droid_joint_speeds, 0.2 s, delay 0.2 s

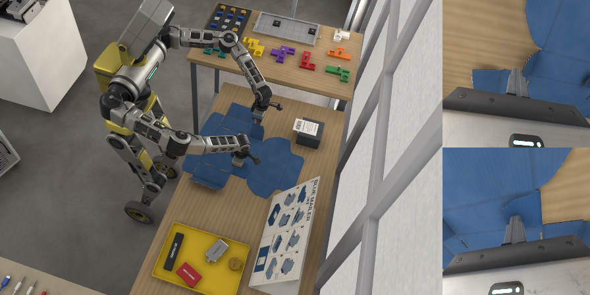R joints 79 8 -109 51 -80 63 -138, 550 -55 25, 0 12 -99, -3 -99 -12, 0. L joints 89 23 -115 61 -79 68 -146, 558 182 70, 0 0 -100, -3 -100 0, 0. Torso joints 447. Base. Camera 783 -1021 1579, -19 54 -82, 93 36 3

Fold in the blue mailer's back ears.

[0.00, 0.00, 0.00, 0.00, 0.00, 0.00, 0.00, 1.00, -0.01, -0.01, 0.00, -0.02, 0.00, 0.00, -0.01, 1.00, 0.000, 0.000, 0.000, 0.00]
